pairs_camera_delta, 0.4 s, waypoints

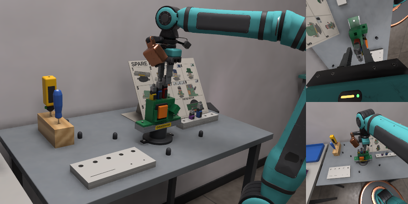R 44 -84 1113, -7 96 28, 63 26 -73, 32. Camera 474, 7 -96 -29

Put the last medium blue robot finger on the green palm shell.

position x=+2 y=-10 z=-3 rotation rx=+0.0 ry=+0.0 rz=+0.0
